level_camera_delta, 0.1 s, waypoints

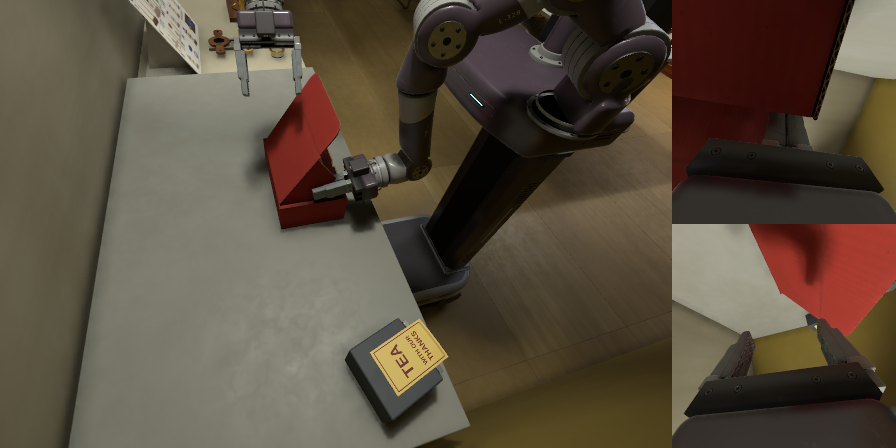R -92 341 550, 11 78 -62, 99 -3 14, 88. L 5 507 446, -94 19 -28, 28 1 -96, 6. Base. Camera 615, 7 81 58, 100 -9 0

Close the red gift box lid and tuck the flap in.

R531503452507485501500 L500500499500500500498 B500500500
